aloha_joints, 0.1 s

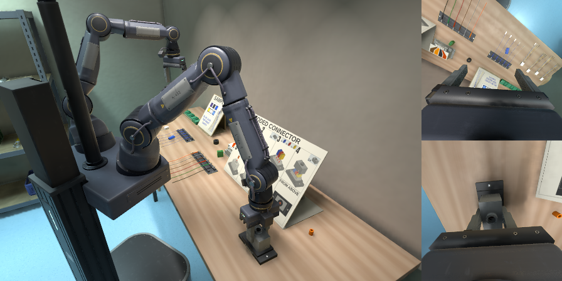R joints 67 35 -21 101 19 28 21, 118 -607 51, 0 0 -100, 88 -47 0, 42. L joints -26 36 -1 71 -18 82 29, 510 62 369, 0 0 -100, 0 100 0, 110. Torso joints 559. Base. Camera -399 -830 669, 71 54 -46, 59 -81 -4
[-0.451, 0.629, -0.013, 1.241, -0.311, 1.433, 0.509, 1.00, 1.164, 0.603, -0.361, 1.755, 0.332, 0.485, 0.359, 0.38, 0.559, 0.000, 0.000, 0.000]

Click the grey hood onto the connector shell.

[-0.451, 0.630, -0.013, 1.243, -0.311, 1.430, 0.509, 1.00, 1.163, 0.606, -0.362, 1.755, 0.331, 0.480, 0.361, 0.29, 0.559, 0.000, 0.000, 0.000]
